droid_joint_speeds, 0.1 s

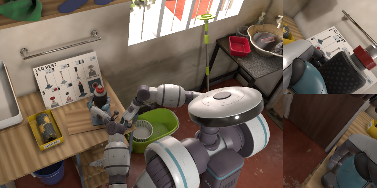R joints 56 31 -65 94 79 -65 -50, 571 23 821, 0 -1 -100, -14 99 -1, 47, tips 22 23 153, 30 91 155, 6 90 154. L joints 15 19 -20 111 -34 -38 136, 727 151 988, 83 -54 -15, -55 -84 1, 69, tips 29 -11 154, 32 -99 155, 7 -101 154. Torso joints 548. Base. Camera -284 594 2348, 52 -39 -76, -52 -85 8

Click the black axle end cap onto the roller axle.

[0.00, 0.00, 0.00, 0.00, 0.00, 0.00, 0.00, 0.68, 0.000, 0.011, 0.000, 0.000, -0.016, 0.000, 0.000, -0.015, 0.000, 0.00, 0.00, 0.00, 0.00, 0.00, 0.00, 0.00, 0.55, 0.000, 0.000, 0.000, 0.000, 0.000, 0.000, 0.000, 0.000, 0.000, 0.000, 0.000, 0.000, 0.00]
